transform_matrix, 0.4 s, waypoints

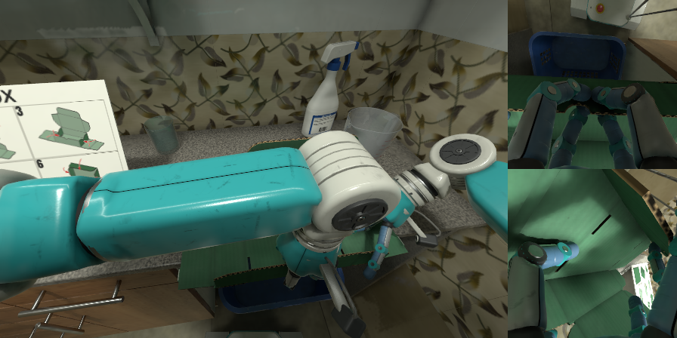R 345 -170 32, -13 70 -70, -6 70 71, 86, tips 0 -27 123, 91 0 113, 0 73 123, -67 0 125. L 269 -74 42, 0 0 -100, -83 55 0, 0, tips 0 8 120, 11 0 119, 0 -5 122, -6 0 122. Base. Head 0 45. Camera 157 0 383, 71 0 -71, 0 -100 0
right matrix: -0.990 -0.056 -0.126 0.345 -0.129 0.703 0.700 -0.170 0.049 0.709 -0.703 0.032; gripper: 0.086; thumb: 0.000 -0.027 0.123; index: 0.091 0.000 0.113; middle: 0.000 0.073 0.123; ring: -0.067 0.000 0.125
left matrix: -0.552 -0.834 0.002 0.269 -0.834 0.552 0.002 -0.074 -0.003 -0.001 -1.000 0.042; gripper: 0.000; thumb: 0.000 0.008 0.120; index: 0.011 0.000 0.119; middle: 0.000 -0.005 0.122; ring: -0.006 0.000 0.122
base: 0.000 0.000 0.000
head: 0.001 0.784

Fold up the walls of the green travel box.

right matrix: -0.994 -0.025 -0.108 0.344 -0.094 0.704 0.704 -0.168 0.058 0.710 -0.702 0.019; gripper: 0.091; thumb: 0.000 -0.033 0.124; index: 0.090 0.000 0.112; ring: -0.084 0.000 0.118
left matrix: -0.551 -0.835 -0.002 0.269 -0.835 0.551 0.000 -0.074 0.001 0.001 -1.000 0.041; thumb: -0.001 -0.014 0.103; index: -0.018 -0.001 0.094; middle: -0.001 0.031 0.084; ring: 0.030 0.000 0.085
